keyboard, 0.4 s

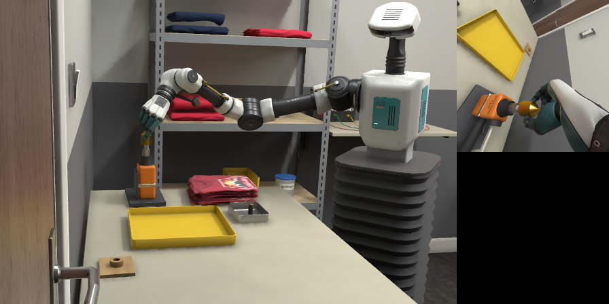R -257 314 1719, -47 89 -1, 1 0 -100, 18, tips 15 24 124, 15 70 125, 6 45 63, -10 42 56, -22 42 51. Base. Camera 539, 1 20 98, 100 -4 0

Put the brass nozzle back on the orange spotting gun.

> a1 f7 l1 x15
